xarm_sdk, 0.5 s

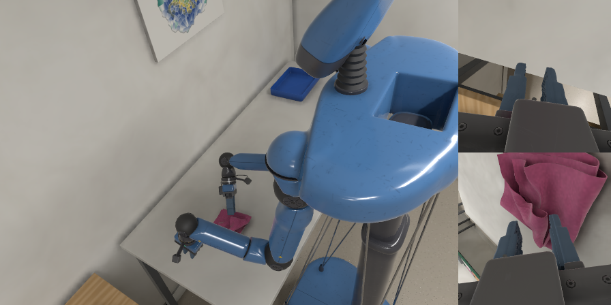R 483 60 861, -34 58 -74, 37 -64 -67, 36. L 480 335 936, 23 0 -97, -97 0 -23, 23. Base. Camera -194 735 2086, 50 -54 -68, -82 -55 -16
right.set_servo_cartesian([483.2, 60.4, 861.5, -137.8, 0.1, 30.3])
right.set_gripper_position(329)
left.set_servo_cartesian([480.2, 334.9, 935.7, -166.4, 0.0, -90.1])
left.set_gripper_position(207)
base.move(0.0, 0.0, 0.0)

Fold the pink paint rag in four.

right.set_servo_cartesian([483.8, 59.6, 853.6, -134.9, 0.1, 29.8])
left.set_servo_cartesian([480.5, 334.8, 935.6, -166.4, 0.0, -90.1])
base.move(0.0, 0.1, 0.0)
